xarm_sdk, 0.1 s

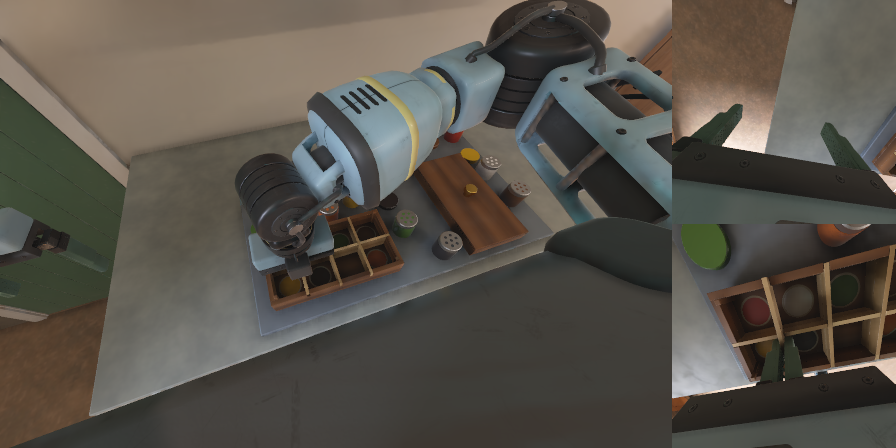R 372 -15 54, 1 0 -100, -1 -100 0, 4. L 455 337 119, -1 0 -100, 0 -100 0, 110. Base. Head -19 58. Camera 202 -23 463, 50 -17 -85, -32 -95 0
right.set_servo_cartesian([371.7, -14.7, 54.2, 179.9, -0.4, -0.6])
right.set_gripper_position(31)
left.set_servo_cartesian([454.7, 336.7, 119.2, 180.0, 0.4, 0.0])
left.set_gripper_position(850)
base.move(0.0, 0.0, 0.0)
head.move(-18.9, 58.2)

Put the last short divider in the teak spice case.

right.set_servo_cartesian([371.4, -15.6, 49.2, 180.1, -0.3, -0.4])
right.set_gripper_position(0)
left.set_servo_cartesian([454.9, 337.1, 118.9, 179.9, 0.5, 0.0])
base.move(-0.1, -0.1, 0.0)
